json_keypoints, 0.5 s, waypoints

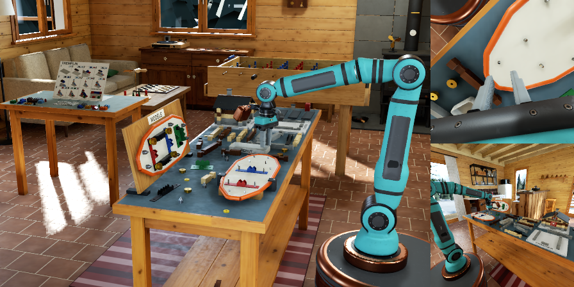R 502 -194 102, 1 1 -100, 75 66 1, 30. Base. Camera 965 1904 735, -11 -95 -28, -99 12 0
{"arm": {"points": [501.2, -195.4, 221.5, 483.5, -210.6, 101.2, 520.8, -177.6, 101.8]}, "base": [0.0, 0.0, 0.000]}

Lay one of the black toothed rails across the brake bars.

{"arm": {"points": [404.6, -374.4, 221.3, 379.8, -379.3, 101.3, 428.9, -370.4, 101.2]}, "base": [-0.1, -0.1, 0.000]}
